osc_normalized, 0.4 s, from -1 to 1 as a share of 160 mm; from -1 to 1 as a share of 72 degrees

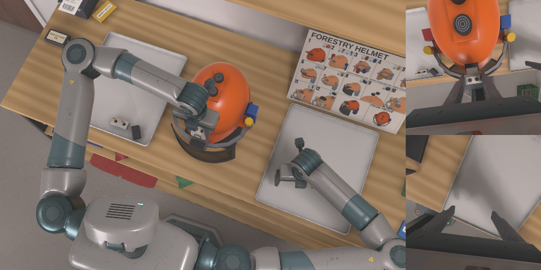R 425 -360 98, 0 0 -100, 25 -97 0, 111. L 456 -19 265, 0 0 -100, -7 -100 0, 47. Base. Camera 28 -255 1657, 28 15 -95, 32 -95 -6

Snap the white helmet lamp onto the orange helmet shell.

[0.000, 0.000, 0.000, 0.000, 0.000, 0.000, -0.73, -0.002, -0.001, -0.056, 0.000, 0.000, 0.000, 0.42, 0.000, 0.000, 0.000]
